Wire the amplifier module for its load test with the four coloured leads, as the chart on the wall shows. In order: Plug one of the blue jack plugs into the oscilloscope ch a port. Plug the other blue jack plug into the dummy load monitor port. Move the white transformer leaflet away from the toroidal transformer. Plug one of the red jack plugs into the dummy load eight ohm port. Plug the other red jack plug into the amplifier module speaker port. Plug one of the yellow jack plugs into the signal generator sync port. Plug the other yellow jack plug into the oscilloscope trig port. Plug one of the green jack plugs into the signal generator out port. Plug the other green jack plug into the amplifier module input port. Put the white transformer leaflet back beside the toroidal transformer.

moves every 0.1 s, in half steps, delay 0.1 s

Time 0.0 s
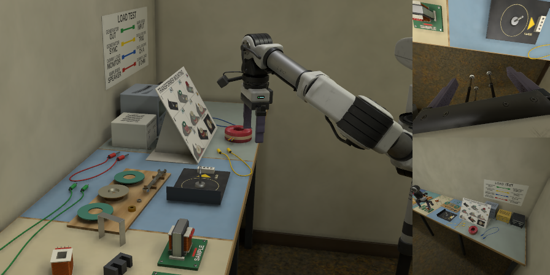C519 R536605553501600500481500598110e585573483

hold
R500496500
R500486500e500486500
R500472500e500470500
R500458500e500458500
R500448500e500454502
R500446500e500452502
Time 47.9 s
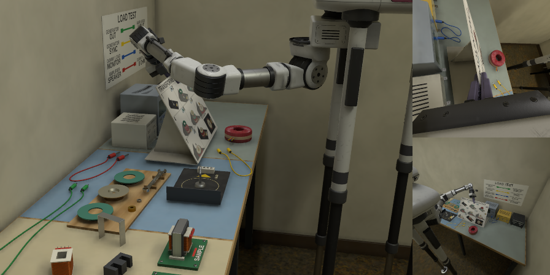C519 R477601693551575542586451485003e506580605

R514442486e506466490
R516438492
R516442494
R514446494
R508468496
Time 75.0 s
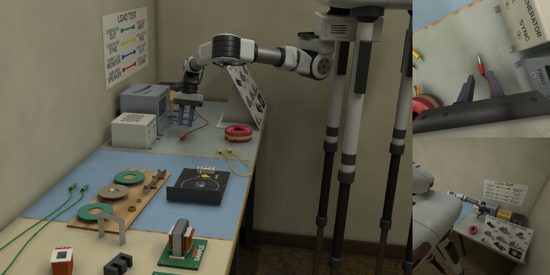C519 R483649707490595471406500534031e520561645

hold
hold
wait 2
R494522492500498500500
R490544484
R490554482498498500500e496524498
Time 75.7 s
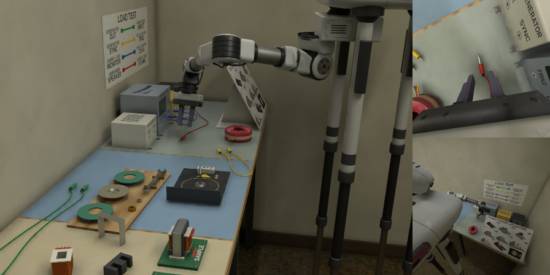C519 R483650707490595471406500534031e520562646

R492544490
R496534496
R500526498
R500514500
hold
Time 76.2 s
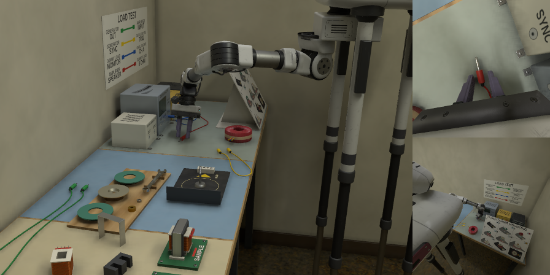C519 R481661704490595470406501533031e519568646

hold
R500500500502498500469
hold
R500500498500500500500
hold
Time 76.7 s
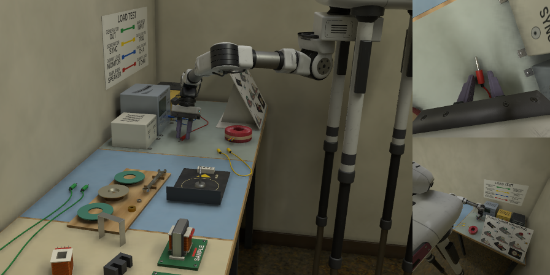C519 R481661704490595471405500532023e519568646

R500500500
hold
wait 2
R502470512500504500500
R505438526502510502500e502462510
R509422554502520506500e500452520
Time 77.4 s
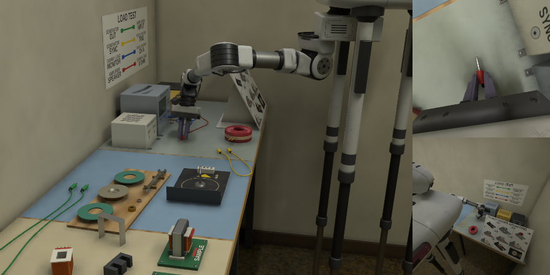C519 R482660705490595470406501533014e519568646

R512426578504530508500e495458532
R514432596504536508500e491466544
R514434598504538508500e491466548
R516434600504538508500e491470550
R516436602506538506500e493474550
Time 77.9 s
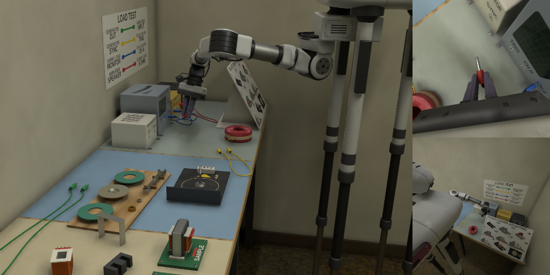C519 R484642724478595477417494556014e517557654

R514444606508538506500e493480552
R512456608508538506500e491490556
R508472614508538506500e489498564
R504488620508536506500e487512572
R504500622508536506500e487522574
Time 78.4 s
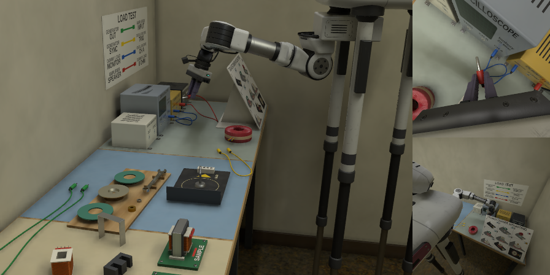C519 R487629750467594492440486579014e515553668

R506506622510538504500e489526572
R508508622510538504500e493524570
R508508622510538504500e497526572
R510514622510538502500e499532570
R512520618512538502500e501536566
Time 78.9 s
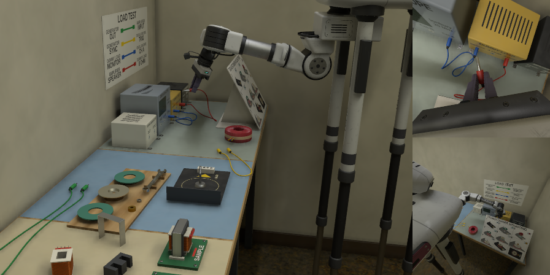C519 R488630781464593510469478592014e513559687

R518534610512538502500e501544560
R522550602512540502500e503548556
R526564597512540500500e505554552
R524570588512538498500
R511568572508530498500
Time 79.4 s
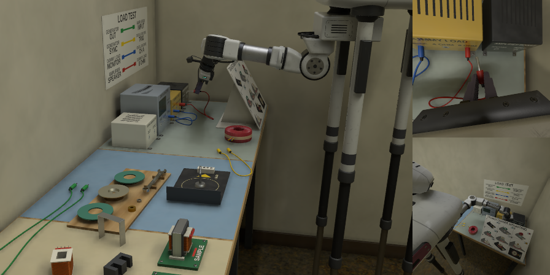C519 R493640809470591530501469595014e513570703

R491558556506520500500
R475546538504510500500
R468534523
R476518510
R490506504
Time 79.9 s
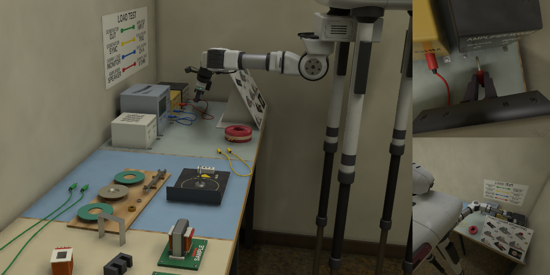C519 R491653822476589538516465592014e516582712

hold
hold
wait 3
R496498506e504494508
R490498512e506494512
R486498512
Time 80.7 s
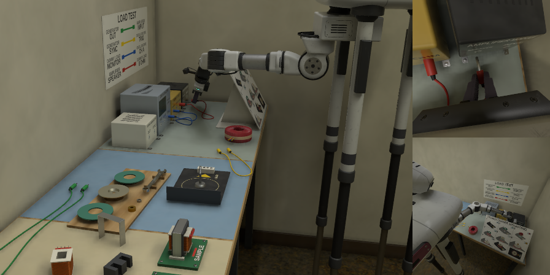C519 R489654823476589538515465592014e516583713

R488504508
R486496506
R488500502
R492500500
hold
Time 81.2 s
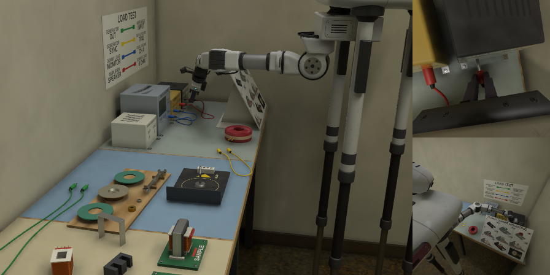C519 R485654824476589538516465592014e517583715

hold
R490500502
R480500504
R472500505
R470500505
R470500505
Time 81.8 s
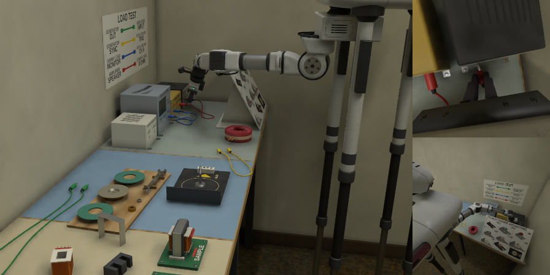C519 R483654825476589538516465592014e518584717

R466500505
R468500505
hold
hold
R496500502
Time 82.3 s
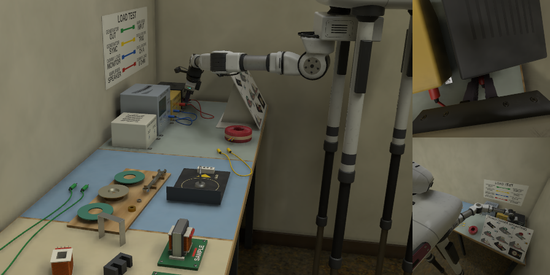C519 R479654826477590538516465592014e519585719

R504500500
R506500498
hold
R504500498
hold
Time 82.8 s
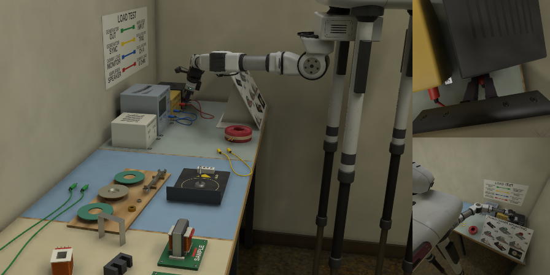C519 R479654826475589538516465592014e518585718

hold
R502500500
R500500500500500500517
hold
hold
R500500500
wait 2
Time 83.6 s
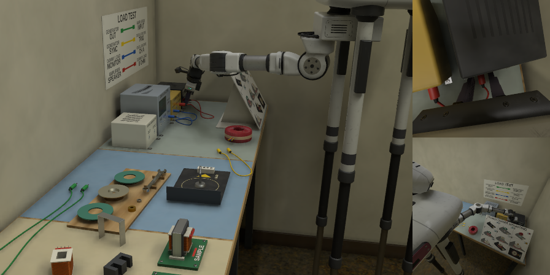C519 R479654826475589538516464592031e518585718

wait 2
R508476476498504500500e486476476
R517452450496508500497e475454441
R522444416496514502500
R526458396494520504500
R526472384494522506500e474466379
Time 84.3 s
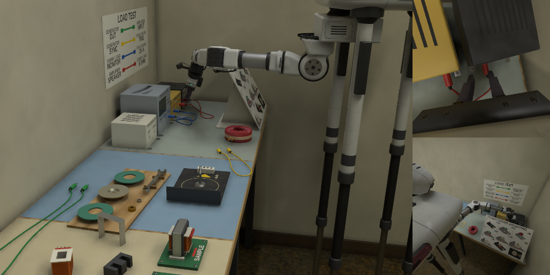C519 R482647817477589538521466592031e514579708

R526478382494522506500e484462380
R526480380494524504500e492466382
R528486379492524504500e500476384
R526484378492524506500e508476384
R528486379494524506500e516478384
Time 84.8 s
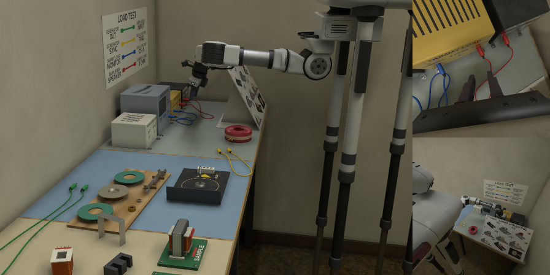C519 R489641788480590538540472587028e511571678

R526486380494524506500e524476384
R526488380494524506500e532476387
R526490378496524506500e542478385
R528490379496524506500e550482385
R528494379496524508500e560484385
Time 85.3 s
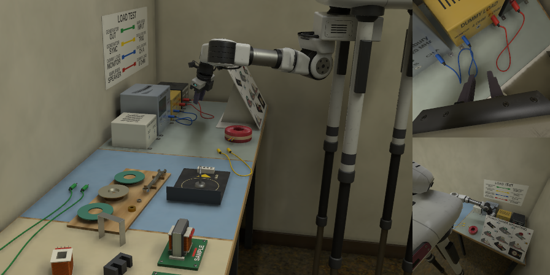C519 R495637759482591538558478579028e518565649

R528496381496524508500e568486389
R526498380496524508500e578488390
R526498380496524508500e586494396
R528498381496524508500e596498400
R528500381498524508500e606500406
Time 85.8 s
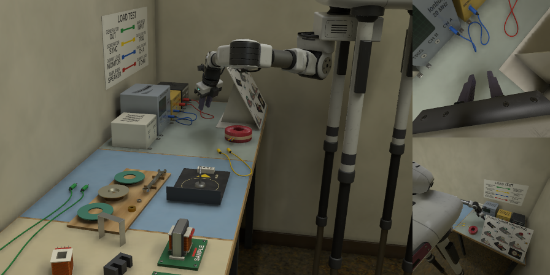C519 R503636729484591539574485565028e536562621

R528500381498526508500e616504410
R528500381498526508500e622508420
R528502383498526508500e625514430
R526506382498524508500e625522442
R526514384500524508500e627528453
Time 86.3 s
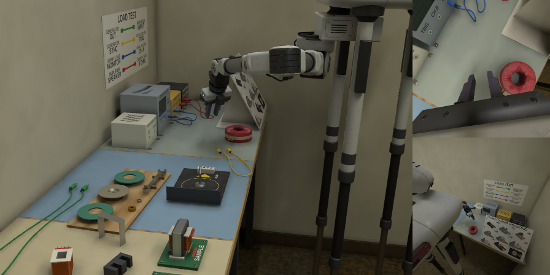C519 R510636699486590541587492548028e565564600

R526524386500524508500e621534464
R526540394500524508500e609542474
R522552406500522506500e586544484
R517552428500516504500
R513542450500512504500
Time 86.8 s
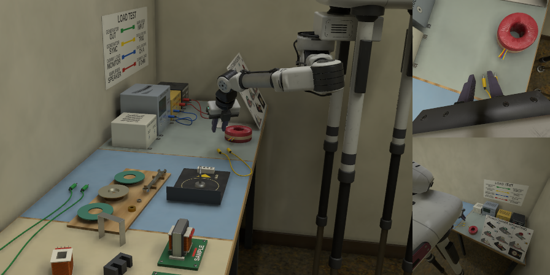C519 R517643672488589545596498529028e593573592

R507522474
hold
hold
R500500500
hold
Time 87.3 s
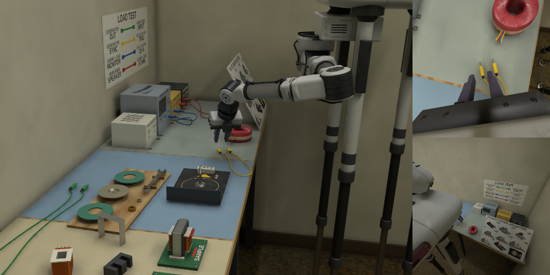C519 R518649666489588546597500524028e599577591

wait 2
R496522512
R494544520
R494552522e468522503
R496544514
R500534506
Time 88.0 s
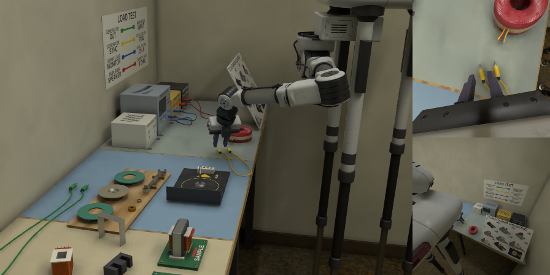C519 R517656669489588546597499524028e594581592

R500526502
R500514500
R500506500
hold
R500500500500500500472
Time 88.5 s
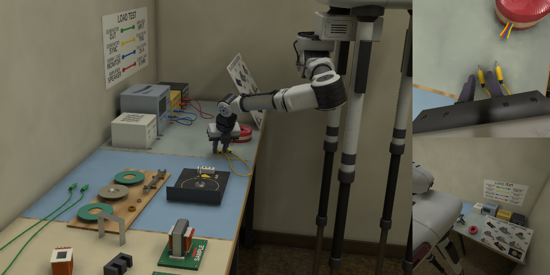C519 R517661670489588546597500524028e594583592

hold
hold
hold
hold
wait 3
R498466500500492500500
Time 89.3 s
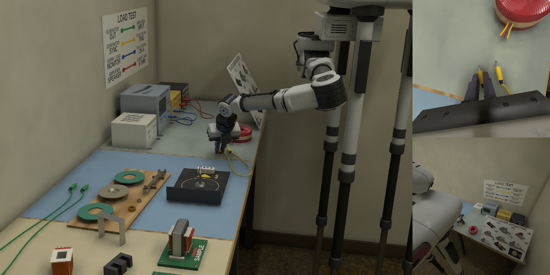C519 R517661670489588546597500524011e594583592

R496434504500480500500
R484430518498470500500
R471450537500464500500e468464503
R457474553500460500500e442476505
R453490559502460500500e424486512
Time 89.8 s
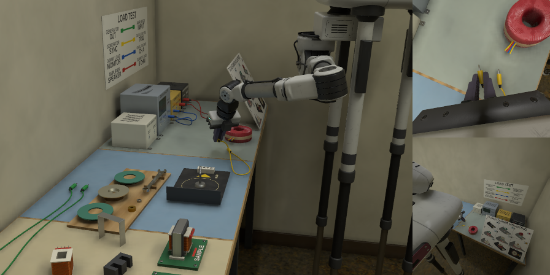C519 R514649673481589542591500542011e593576592

R449496559502460500500e418506516
R449498555500458500500e414512522
R445500549500458500500
R441496543500458502500
R435496535500458500500
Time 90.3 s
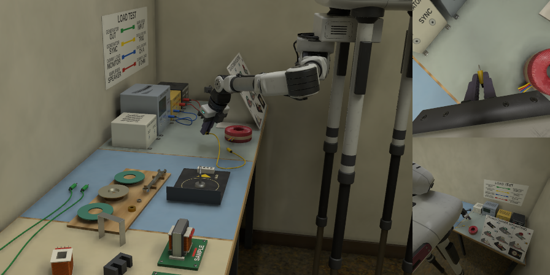C519 R502648686468589533571500570011e572577596

R431496529500458500500
R428498523500458500500
R426498517500460502500e433514539
R424496514500460502500e435508541
R424498512500460500500e435508547
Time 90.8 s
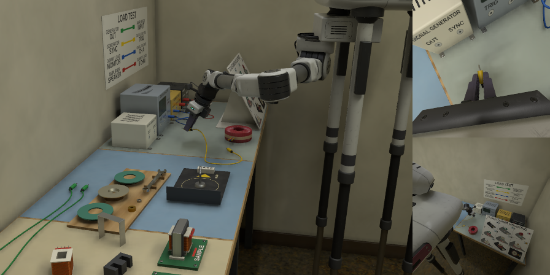C519 R484647693459589519542500591011e553582605

R424508512500466500500e441512545
R426518513500474500500
R438526511500486500500
R454524507
R476516504
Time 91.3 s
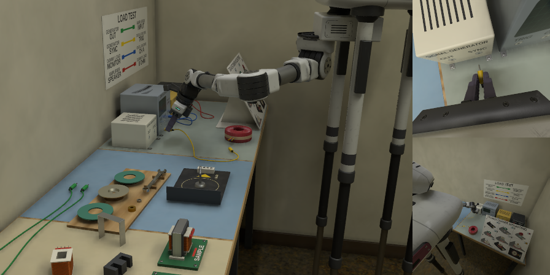C519 R465651696456589508517500598011e538586617

hold
R500502500
hold
hold
hold
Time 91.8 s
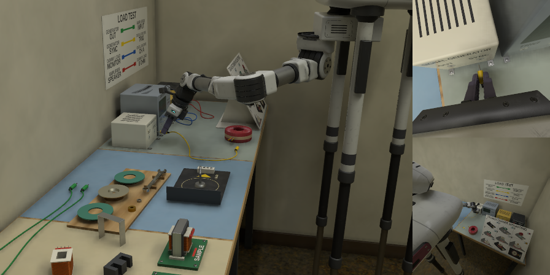C519 R463653697455589508518500598011e538587617

hold
R494500506
R490500512
R486502512
R486502508
R486500504
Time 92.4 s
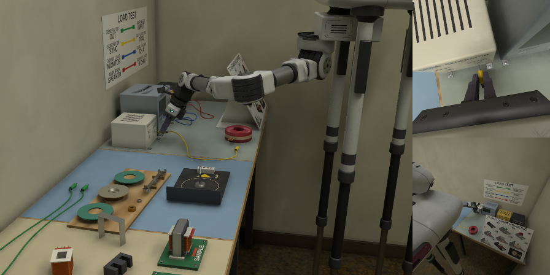C519 R461653698455589508518500598011e536587619

R488498504
R492500502
hold
hold
R490500502e496494504
R482500504e492494508
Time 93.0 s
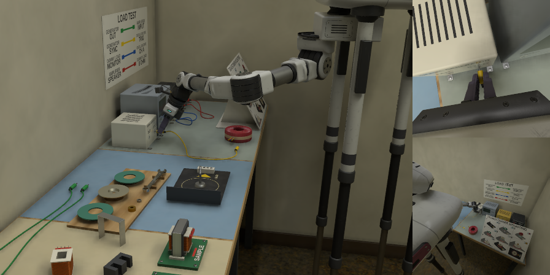C519 R459653699456589507518500598011e535588620

R476500504
R478500504502500502500
R478500504
hold
hold
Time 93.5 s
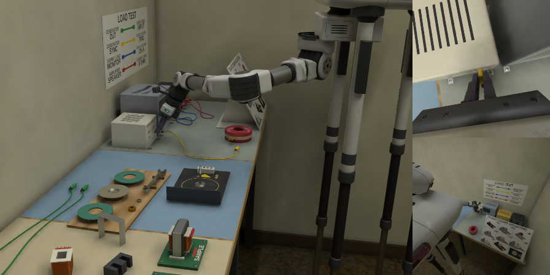C519 R457653699457590508517500598011e534587622

R496500500
R504500498
hold
hold
R502498500
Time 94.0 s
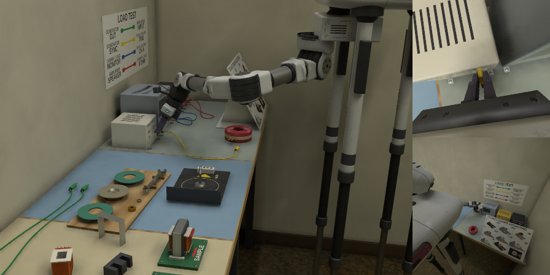C519 R457653699455589508518500598011e534588621

R498498500500500500517
hold
hold
hold
hold
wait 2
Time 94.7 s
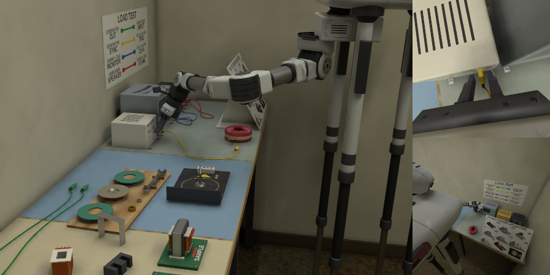C519 R457653699455589508518500598028e534588621

hold
R514476496500504500500
R528454493500512500500e521468474
R544452487500524500500
R552468485500534500500
R556478483500538500500
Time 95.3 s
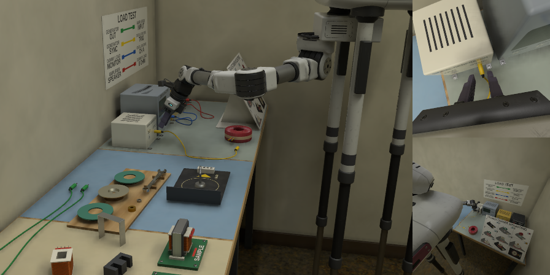C519 R463645697456589513528500596028e538583617

R556478483500540500500
R556478483500540500500e553478459
R556478481500540500500e553480463
R558480481500538498500
R558482481500540498500
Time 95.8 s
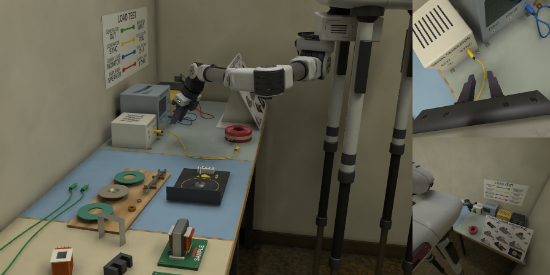C519 R477640693463589527559500581028e551579606

R558484481500540500500
R558488481500540500500
R560492481500540500500e551500475
R558496481500540500500e548500479
R558498479500538500500
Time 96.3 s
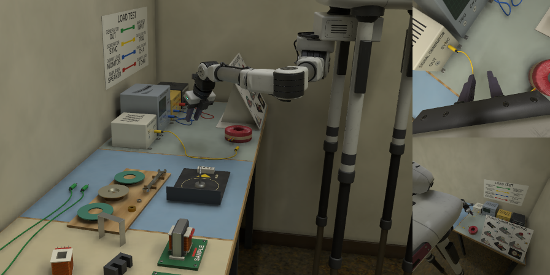C519 R492636689474589539583500556028e565579599

R558500479500538498500
R558498479500540500500
R560500479500540500500
R560502479500540500500e540508491
R560504479500540498500e538506491
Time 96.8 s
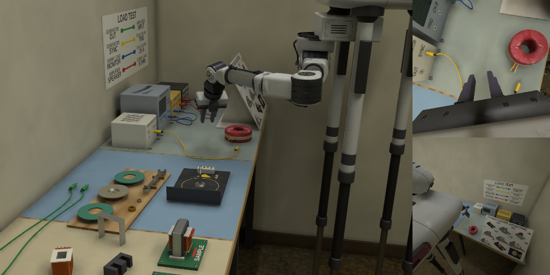C519 R507636684488588546597500525028e578582594

R560508477500540498500e534508495
R560514477500540500500e540516493
R558524477500540500500e538516493
R558532477500540500500
R556540477500538500500
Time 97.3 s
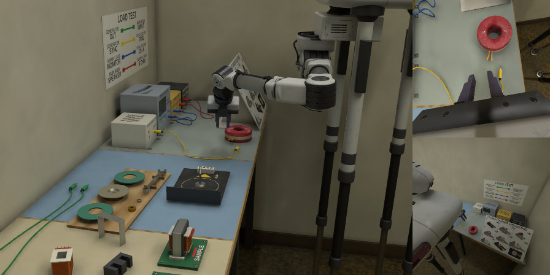C519 R522639678504588547600500491028e588584592

R554544479500536500500
R544540483498528498500
R532530489498520500500
R516516494500512500500
R506506496500504500500
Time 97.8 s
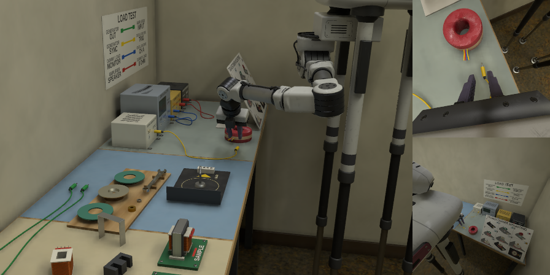C519 R533648674516588545594500467028e594590592

hold
hold
hold
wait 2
R502522510
R506544518e490516504
